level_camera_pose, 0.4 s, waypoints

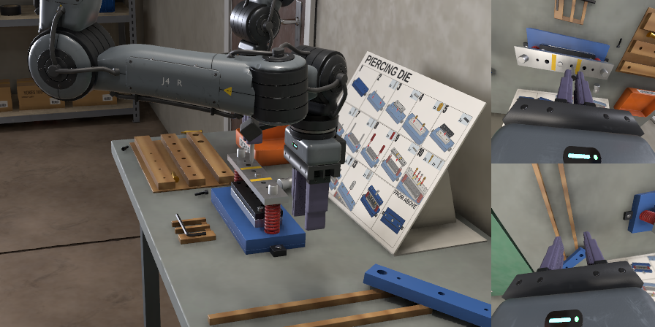R 97 450 983, 0 100 0, -30 0 96, 40. L 19 436 1295, 0 100 0, -30 0 96, 10. Base. Camera 605, 0 35 94, 100 -1 0
R524612496500600500470500596040 L505609574500600500470500596010 B500500500

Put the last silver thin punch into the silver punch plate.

L505611573499600500470500596000
